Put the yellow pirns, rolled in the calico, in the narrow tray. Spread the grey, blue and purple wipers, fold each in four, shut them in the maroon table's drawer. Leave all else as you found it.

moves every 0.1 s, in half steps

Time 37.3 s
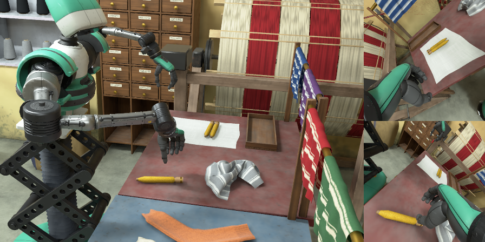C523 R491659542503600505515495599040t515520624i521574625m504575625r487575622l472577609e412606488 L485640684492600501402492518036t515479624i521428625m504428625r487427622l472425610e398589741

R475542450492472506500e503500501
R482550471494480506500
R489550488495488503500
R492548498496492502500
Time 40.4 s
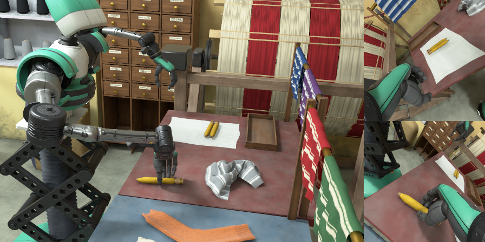C523 R487676536500600500498500600017t516528624i520560626m504560625r488559622l472556610e414609489 L485640684492600501402492518036t515479624i521428625m504428625r487427622l472425610e398589741

R500494500500502500500
R500486500
R500472500500504500500
R501460502500504500500
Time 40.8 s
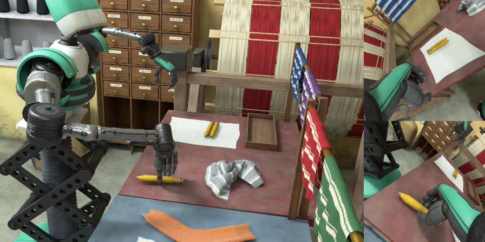C523 R487673536500600500500500600017t516528624i520560626m504560625r488558622l472556610e413608489 L485640684492600501402492518036t515479624i521428625m504428625r487427622l472425610e398589741

R503444505500508500500
R505436513501514502500
R515434533500522500500
R524446553500530500500
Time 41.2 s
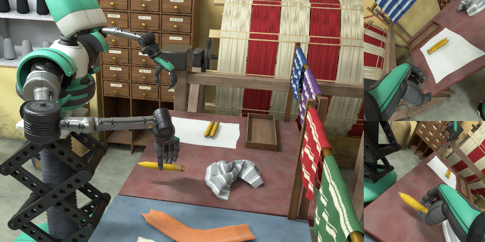C523 R489662539500600500509500600017t516528624i520560626m504560625r488558622l472556610e412606488 L485640684492600501402492518036t515479624i521428625m504428625r487427622l472425610e398589741

R533464571502534499500e518492504
R535484579502536499500e530496509
R537494582502536499500e536500512
R538498584502538499500e543504518
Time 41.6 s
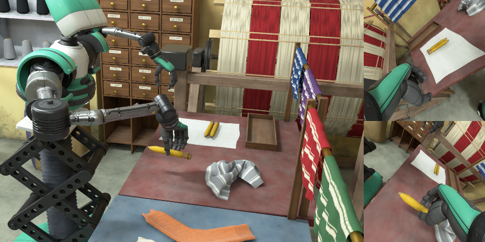C523 R496657554500600500533500594017t516528624i520560626m504560625r488558622l472556610e418605490 L485640684492600501402492518036t515479624i521428625m504428625r487427622l472425610e398589741

R540498583501538497500e547502520
R539498586501536497500e552500525
R539498586501536497500
R539498586501538497500
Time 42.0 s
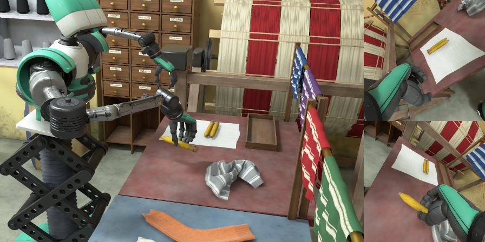C523 R504656571501600500556499583017t516528624i520560626m504560625r488558622l472556610e428605495 L485640684492600501402492518036t515479624i521428625m504428625r487427622l472425610e398589741

R538500584501538497500
R538498584501536497500
R540498583501536497500t500518495m500497499r500498499
R541500585501538497500e567498562
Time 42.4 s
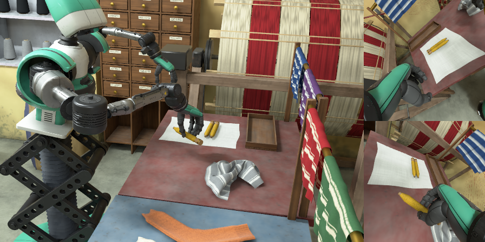C523 R512656588501600501575498566017t516528624i520560626m504560625r488558622l472556610e441606504 L485640684492600501402492518036t515479624i521428625m504428625r487427622l472425610e398589741

R541500585501538497500
R538498584501538497500
R538498584501538497500r499500500
R538500584501536497500
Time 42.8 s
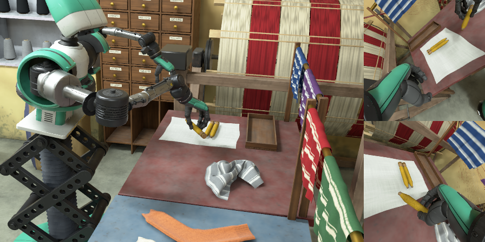C523 R520656605503600501590497543017t515528624i520560626m504561625r488558621l472556610e454606519 L485640684492600501402492518036t515479624i521428625m504428625r487427622l472425610e398589741

R538500584499536498500
R538500584499538498500e543496606
R538498584499538498500e535492613
R540498583499538498500e526494617
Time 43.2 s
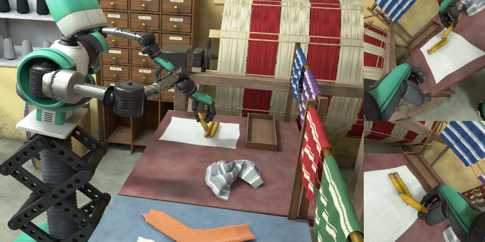C523 R528655622503600500598497519017t515528624i520560626m504561625r487558621l472556610e463606540 L485640684492600501402492518036t515479624i521428625m504428625r487427622l472425610e398589741

R540500583501536497500e519498624
R540504583501536497500
R536512576499534498500
R532526564499530498500
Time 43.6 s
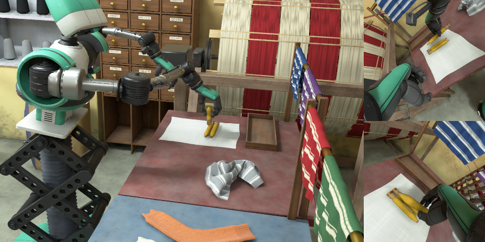C523 R536656639504600500600496494017t515528624i520560626m504561625r487558621l472556610e465606566 L485640684492600501402492518036t515479624i521428625m504428625r487427622l472425610e398589741

R523538540499518498500
R514544518499508498500
R508540502
R504532500
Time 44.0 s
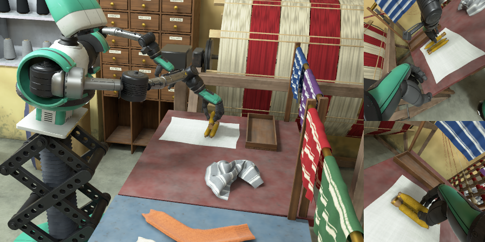C523 R539664645504600499599496486017t515528624i520560626m504561625r487558621l472556610e462609579 L485640684492600501402492518036t515479624i521428625m504428625r487427622l472425610e398589741

R504522500
R503514501
hold
hold
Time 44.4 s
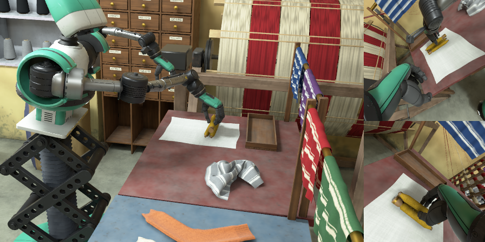C523 R540667645504600499599495486017t515528624i520560626m504561625r487558621l472556610e461611580 L485640684492600501402492518036t515479624i521428625m504428625r487427622l472425610e398589741

hold
R500500500500502500500
R498502501
R499504503500504500500
R499506503500506500500
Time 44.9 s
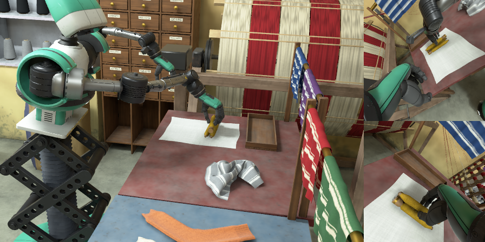C523 R540668645505600499599495485017t515528624i520560626m504561625r487558621l472556610e461611581 L485640684492600501402492518036t515479624i521428625m504428625r487427622l472425610e398589741

R499508503500510500500
R499508503500510500500
R499508503501510502500
R499508503501508502500
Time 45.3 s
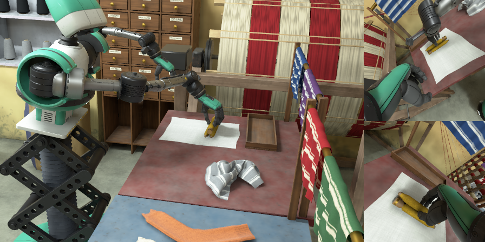C523 R540670645504600499597496478017t515528624i520560626m504561625r487558621l472556610e459612585 L485640684492600501402492518036t515479624i521428625m504428625r487427622l472425610e398589741

R499506503500506500500
hold
R498502501500502500500
hold
